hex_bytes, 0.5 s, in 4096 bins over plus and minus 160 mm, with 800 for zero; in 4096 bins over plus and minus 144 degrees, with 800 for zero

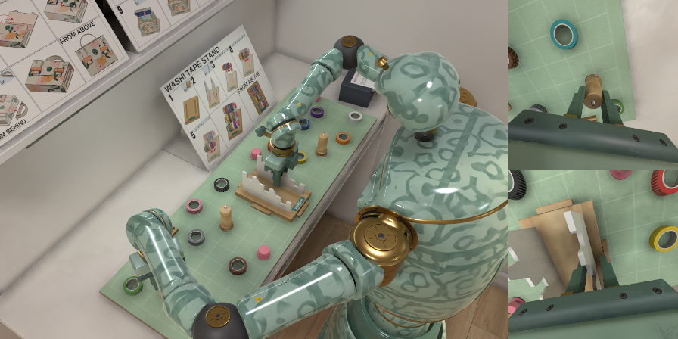R 81 998 898, 0 100 1, 54 -1 84, 26. L -210 972 547, 0 100 0, -89 0 -46, 28. Base. Camera 1048, 0 73 68, 100 0 0

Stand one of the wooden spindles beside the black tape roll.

80380369D800800800C467B77B468180280181DD54800800800
